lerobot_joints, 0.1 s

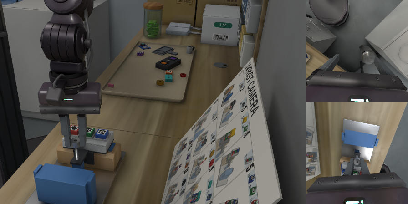R joints 58 120 -121 73 -34 30 -10, -14 -728 863, 1 0 -100, -91 42 0, 19. L joints -30 116 12 108 -63 15 121, 410 421 976, 0 0 -100, 0 100 0, 110. Torso joints 769. Base. Camera -146 -1283 1251, 43 77 -47, 88 -47 3
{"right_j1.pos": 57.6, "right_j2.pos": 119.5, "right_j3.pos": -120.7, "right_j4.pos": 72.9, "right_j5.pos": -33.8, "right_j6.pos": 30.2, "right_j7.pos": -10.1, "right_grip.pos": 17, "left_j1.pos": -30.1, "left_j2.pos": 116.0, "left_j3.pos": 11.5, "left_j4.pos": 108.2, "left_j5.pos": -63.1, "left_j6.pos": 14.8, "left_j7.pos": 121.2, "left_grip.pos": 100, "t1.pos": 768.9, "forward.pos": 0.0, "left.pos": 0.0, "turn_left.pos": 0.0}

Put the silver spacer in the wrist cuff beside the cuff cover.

{"right_j1.pos": 58.0, "right_j2.pos": 119.2, "right_j3.pos": -121.4, "right_j4.pos": 72.7, "right_j5.pos": -33.5, "right_j6.pos": 30.1, "right_j7.pos": -10.0, "right_grip.pos": 10, "left_j1.pos": -30.1, "left_j2.pos": 116.0, "left_j3.pos": 11.5, "left_j4.pos": 108.2, "left_j5.pos": -63.1, "left_j6.pos": 14.8, "left_j7.pos": 121.2, "left_grip.pos": 100, "t1.pos": 769.0, "forward.pos": 0.0, "left.pos": 0.1, "turn_left.pos": 0.0}
